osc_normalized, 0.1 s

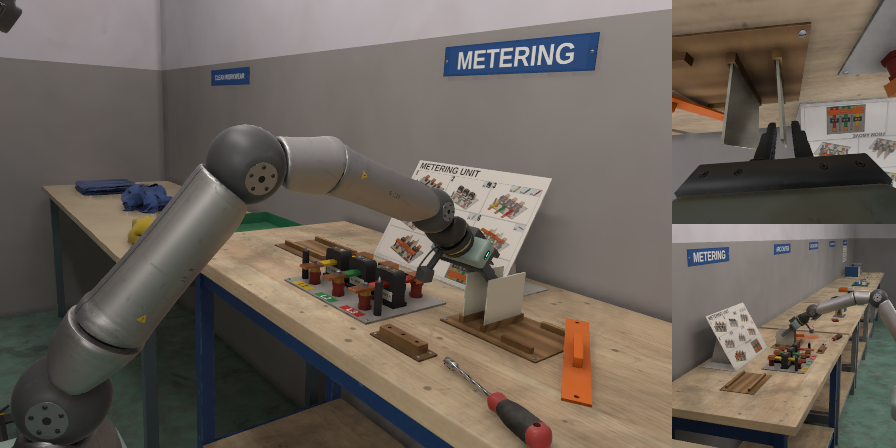R 770 -83 85, 76 1 -65, -1 100 0, 21. Base. Camera -48 -696 385, 58 79 -21, 81 -59 4

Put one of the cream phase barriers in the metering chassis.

[0.001, 0.000, -0.003, 0.000, 0.000, 0.000, 1.00, 0.000, 0.000, 0.000]
